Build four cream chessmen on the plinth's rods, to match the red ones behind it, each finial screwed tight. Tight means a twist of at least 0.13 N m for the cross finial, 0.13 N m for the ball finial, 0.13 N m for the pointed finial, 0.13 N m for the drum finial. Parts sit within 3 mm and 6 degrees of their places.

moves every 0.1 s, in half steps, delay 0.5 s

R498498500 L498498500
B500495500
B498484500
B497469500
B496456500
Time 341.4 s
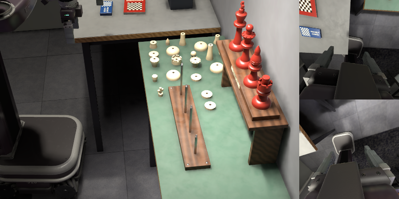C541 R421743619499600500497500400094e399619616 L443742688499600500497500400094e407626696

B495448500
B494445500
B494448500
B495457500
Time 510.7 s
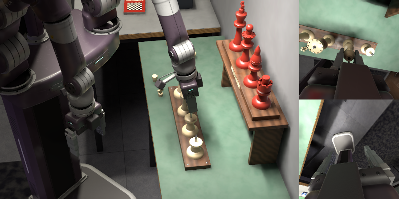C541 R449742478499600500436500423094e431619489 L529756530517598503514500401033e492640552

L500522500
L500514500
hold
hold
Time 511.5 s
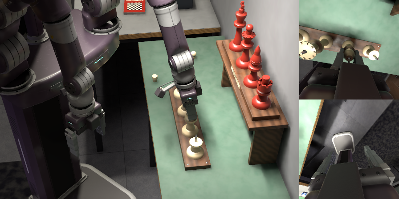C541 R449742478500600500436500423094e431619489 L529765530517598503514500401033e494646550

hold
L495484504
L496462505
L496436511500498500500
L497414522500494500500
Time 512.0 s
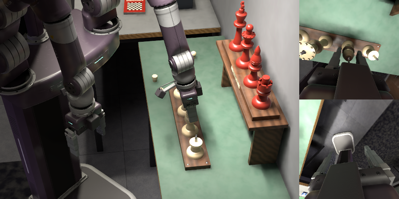C541 R449743478499600500436500423094e431619489 L529765529517598503514500401049e495647549

L496410541501496502500
L494422561502502503500
L491442583505508506500
L490464604508512507500
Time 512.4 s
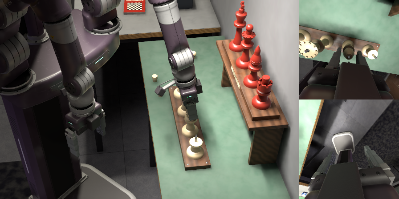C541 R449743478499600500436500423094e431619489 L529761530517598502514500401049e493644551

L489486620506510508500
L486502629506508508500
L486512635506506508504
L486518635505502509500
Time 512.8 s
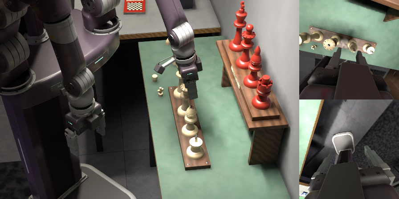C541 R449743478499600500436500423094e431619489 L528744538517599503516500401049e487629560

L486518635505500509500
L486518635503500508500
L486518635503500508505
L484518633501500507500
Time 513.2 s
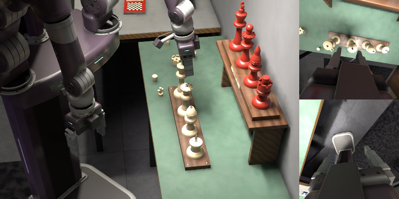C541 R449743478499600500436500423094e431619489 L527740562512599504508503400049e486623572

L486524629499504506500
L488536628501508504500
L487552614500512503500
L488566593500518503500
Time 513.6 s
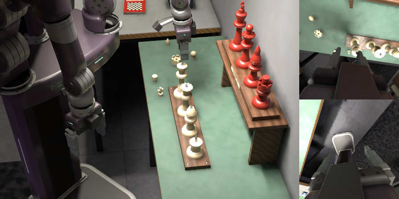C541 R449743478499600500436500423094e431619489 L524744590506600505506504400053e491623586

L491582570500520503503
L492594549500516500500
L493588531502510499500
L497570515
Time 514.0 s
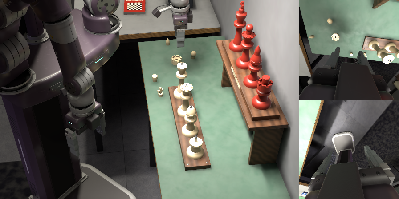C541 R449742478500600500436500423094e431619489 L523750618501600502503502400058e496629604

L498542504
L497516500
L497502500
hold
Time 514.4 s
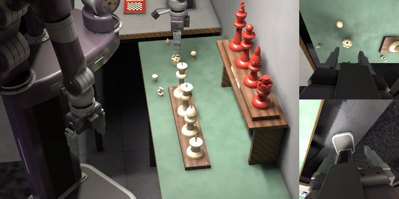C541 R449742479500600500436500423094e431619489 L521767633500600499490499401061e502644620

hold
L498516497
L498534494500502500500
L499542493
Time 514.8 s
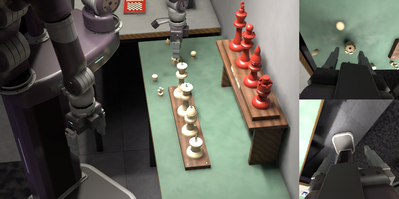C541 R449742478499600500436500423094e431619489 L521778635500600500488500401061e505653623

L499538496
L499526498
L497516500
L496508498
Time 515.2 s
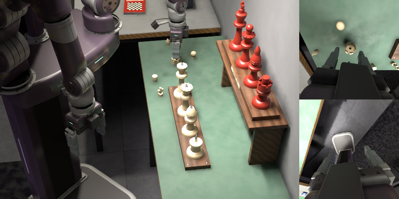C541 R449742478499600500436500423094e431619489 L521779635500600500488500401061e506654624

hold
hold
L500496500500500500475
hold
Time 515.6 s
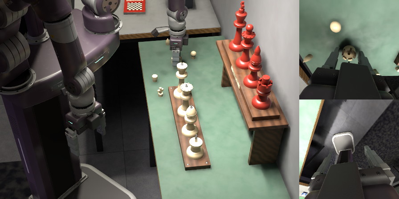C541 R449742479499600500436500423094e431619489 L521787635500600500487500401061e508662625

L499498498
hold
L497498500500500500493
L497498500500500500504
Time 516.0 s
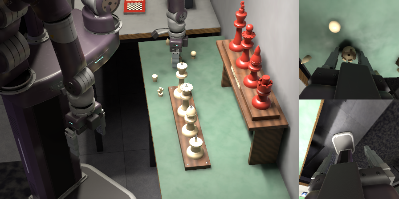C541 R449742478499600500436500423094e431619489 L521789634500600500487500401061e508663625

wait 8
L498472497
L499444493
L505416484500506500500
L511398469500510500500
L519400450498504501500
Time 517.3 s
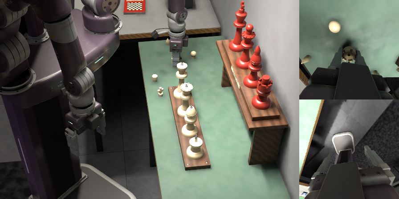C541 R449742478499600500436500423094e431619489 L521789634500600500487500401041e508663625

L527416434498496501500
L534436420498494501500
L541452405
L550468391497498500500
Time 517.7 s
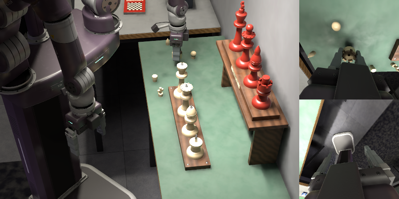C541 R449742479499600500436500423094e431619489 L522778633501600500486501401041e506653622

L551480380
L549484374497498500500
L544484370496496498500
L534486370496496498500
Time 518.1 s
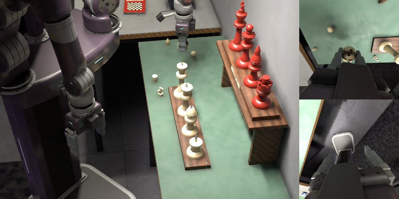C541 R449742478499600500436500423094e431619489 L527760620500600501486501401041e504637608

L524486365497494500500
L512486365496494501500
L500486366496494501500
L489486365497494500500
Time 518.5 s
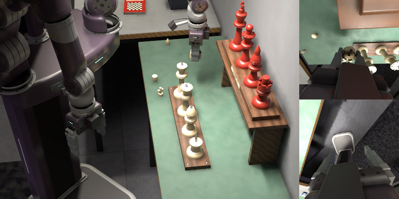C541 R449742478499600500436500423094e431619489 L538755595500600502487502401041e508634591

L477488366497492500500
L472488365497490500500
L466490367496490501500
L465496370496490501500
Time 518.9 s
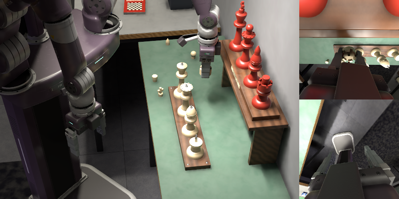C541 R449743478499600500436500423094e431619489 L543752567500600501492501400041e509635573

L466504372497488500500
L470524389497486500500
L476540410496486501500
L486546445
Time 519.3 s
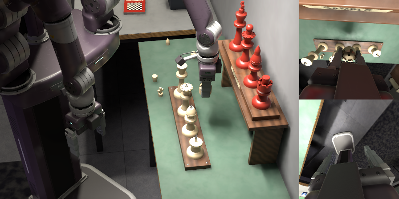C541 R449742478499600500436500423094e431619490 L539750539500600502497502400041e504635557

L493542475497498500500
L495526494
hold
L497500500
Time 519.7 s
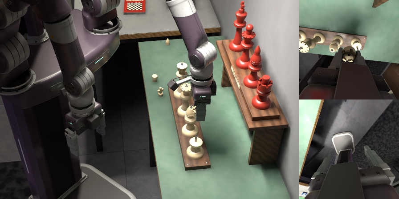C541 R449743478499600500436500423094e431619490 L532752512501600501506501400041e500640542

hold
hold
L498502501
L500504503
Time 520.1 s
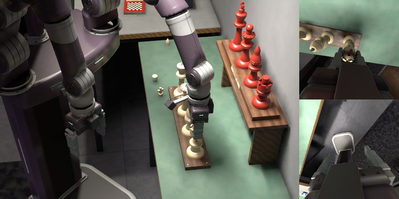C541 R449743478499600500436500423094e431619490 L530761505500600500510500400041e501648536

L500506503
L498506501
L498508501
L498508501
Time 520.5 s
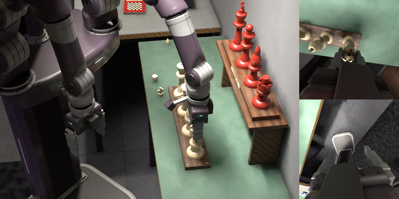C541 R449743478499600500436500423094e431619490 L530761505500600500510500400041e501648536

L498510501
L500508500
L500508500
L498508501
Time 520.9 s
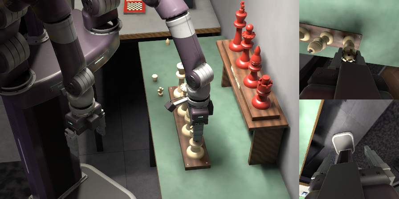C541 R449743478499600500436500423094e431619490 L530763505500600500510500400041e501649536

L498510501
L497512500
L497510500
L497508500
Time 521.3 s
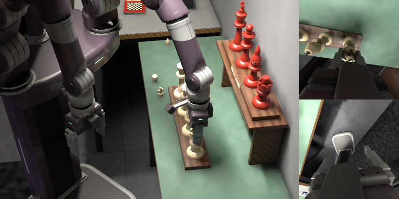C541 R449743478499600500436500423094e431619490 L530765505500600500510500400041e502651535

L497508500
L497508500
hold
L497500500
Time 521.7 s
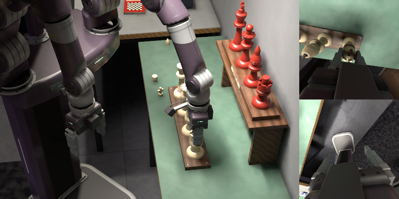C541 R449743478499600500436500423094e431619490 L530767505500600500510500400041e502653535

hold
hold
L498498501
hold
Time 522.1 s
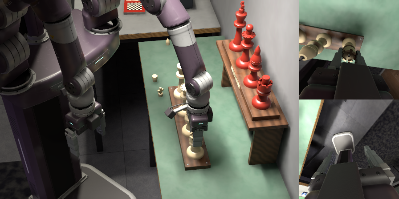C541 R449743478499600500436500423094e431619490 L530769505500600500510500400041e503655534

hold
hold
L497498500500500500516
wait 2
L498500501
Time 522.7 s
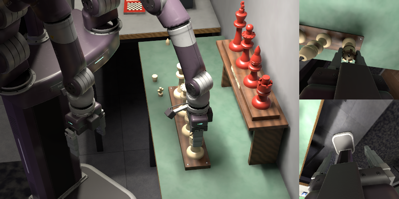C541 R449743478499600500436500423094e431619490 L530770505500600500510500400041e503655534

L498492501
L498470501
L498444504
L491420512
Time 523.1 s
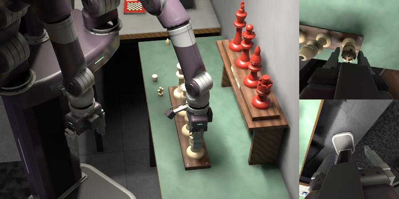C541 R449743478499600500436500423094e431619490 L530770505500600500510500400057e503655534

L484414525
L468436547501504502500
L455466570501506502500
L441494591501506502500
L436514603501506502497
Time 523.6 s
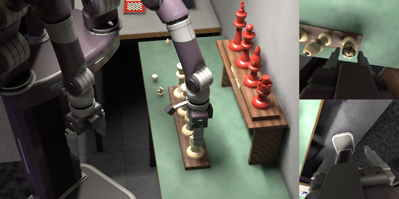C541 R449743478499600500436500423094e431619490 L530764505500600500510500400057e501650536

L433522610
L439522611503500500500
L447522614503492500493
L458522616503484500489
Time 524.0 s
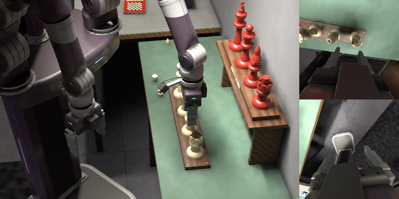C541 R449743478499600500436500423094e431619489 L524750514500600499507499400057e495636544

Re502500499 L469524623503474500500e509510567
Re503500498 L479524623500466500500e498520582
Re503500498 L482526617500462500500e489524587
Re503500498 L485532608501460502500e498532580
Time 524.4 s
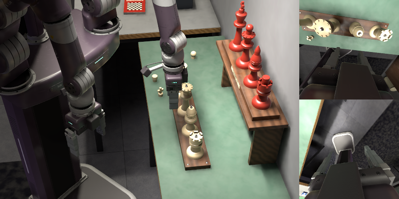C541 R449742478499600500436500423094e431619489 L511754537500600499505499400057e492631553

L489548590501464502500e541544567
L493558569500472500497e557554554
L498552537502484499497
L497540515
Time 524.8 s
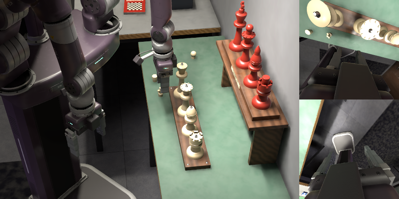C541 R449743478499600501436500423094e431619489 L505759562500600500523500403046e494633567

L495518504
hold
hold
hold
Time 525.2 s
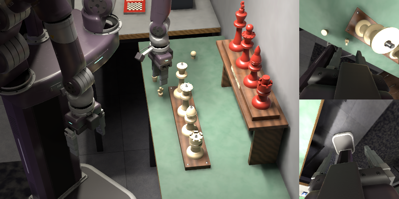C541 R449742478500600500436500423094e432618489 L503769581499600499546499411043e501642582

hold
hold
L500518500500498500500
L503536500500496500500
